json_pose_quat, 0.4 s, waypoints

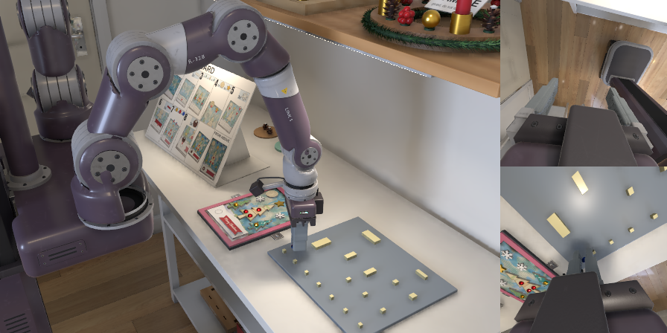R 413 -246 828, 0 0 -100, -42 -91 0, 11. L 109 447 902, 0 -1 -100, 0 -100 1, 94. Base. Camera -91 -960 1495, 42 77 -48, 87 -49 -3
{"right": {"position": [0.413, -0.246, 0.828], "rotation": [0.002, 0.977, -0.214, -0.001], "gripper": 0.011}, "left": {"position": [0.109, 0.447, 0.902], "rotation": [0.004, 1.000, 0.000, 0.000], "gripper": 0.094}, "base": [0.000, 0.000, 0.000]}

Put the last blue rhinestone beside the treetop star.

{"right": {"position": [0.485, -0.108, 0.833], "rotation": [-0.003, 0.977, -0.214, -0.002], "gripper": 0.000}, "left": {"position": [0.110, 0.448, 0.901], "rotation": [0.005, 1.000, 0.000, 0.000]}}
